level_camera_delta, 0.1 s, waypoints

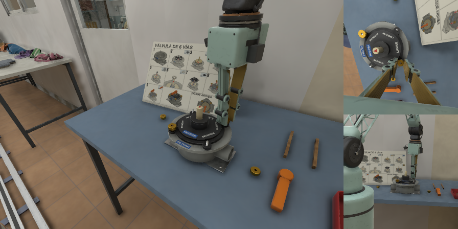R 149 284 422, 0 100 0, 80 0 60, 22. Base. Camera 406, -3 54 84, 100 6 0

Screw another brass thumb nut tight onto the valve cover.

R500500500500512500490 B500501500
